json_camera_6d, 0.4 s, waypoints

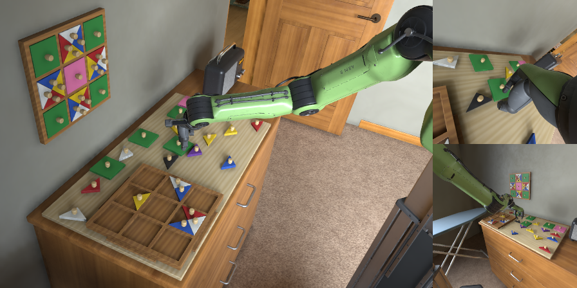R -106 -5 1173, -11 76 64, -26 -64 72, 13, tips 15 27 124, 16 66 126, 6 43 74, -10 40 66. Base. Camera 802, 11 -78 -61
{"arm": {"position": [-0.106, -0.005, 1.173], "rotation": [-0.960, 0.082, -0.268, -0.256, -0.644, 0.721], "gripper": 0.013, "thumb": [0.015, 0.027, 0.124], "index": [0.016, 0.066, 0.126], "middle": [0.006, 0.043, 0.074], "ring": [-0.010, 0.040, 0.066]}, "base": [0.000, 0.000, 0.000]}

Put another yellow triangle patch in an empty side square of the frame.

{"arm": {"position": [-0.106, -0.004, 1.173], "rotation": [-0.960, 0.081, -0.269, -0.257, -0.643, 0.722], "gripper": 0.013, "thumb": [0.015, 0.027, 0.124], "index": [0.015, 0.066, 0.126], "middle": [0.006, 0.043, 0.074], "ring": [-0.010, 0.040, 0.065]}, "base": [0.000, 0.000, -0.171]}
